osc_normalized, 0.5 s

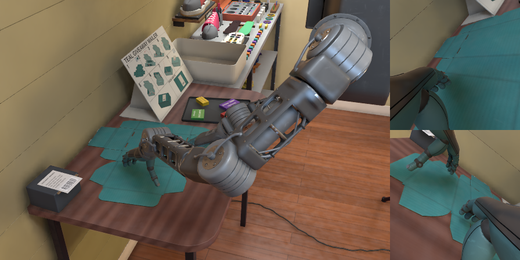R 401 -1 880, 5 0 -100, 100 -5 5, 96, tips 15 -28 113, 21 120 115, 5 120 117, -13 121 113. L 574 118 880, 3 2 -100, -84 54 -1, 96, tips 15 28 114, 21 -119 117, 4 -121 117, -13 -121 113. Base. Camera 71 1099 1741, 26 -80 -54, -95 -30 -2

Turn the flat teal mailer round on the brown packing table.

[0.247, -0.612, 0.040, 0.009, -0.046, 0.121, -1.00, 0.001, 0.047, 0.025, 0.000, -0.058, 0.034, -0.004, -0.055, 0.034, 0.000, -0.052, 0.030, 0.217, 0.222, 0.039, 0.162, 0.010, 0.392, -1.00, 0.000, -0.047, 0.024, 0.000, 0.048, 0.022, 0.000, 0.062, 0.035, 0.000, 0.064, 0.036, 0.000, 0.000, 0.000]
